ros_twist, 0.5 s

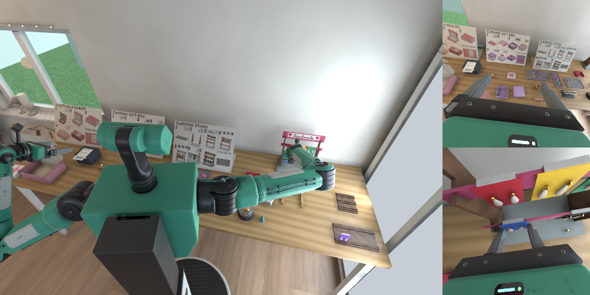R 607 -693 94, 52 -12 -85, -26 -96 -2, 47. L 337 453 488, 80 -29 -53, -34 -94 0, 110. Base. Camera -413 -236 1096, 76 -2 -65, -3 -100 -2

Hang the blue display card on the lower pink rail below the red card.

right_twist: {linear: {x: 0.004, y: -0.001, z: -0.011}, angular: {x: 0.00, y: 0.00, z: 0.00}}
right_gripper: {position: 0.045}
left_twist: {linear: {x: 0.001, y: 0.000, z: 0.000}, angular: {x: 0.00, y: 0.00, z: 0.00}}
left_gripper: {position: 0.110}
cmd_vel: {linear: {x: 0.000, y: 0.000}, angular: {z: 0.000}}
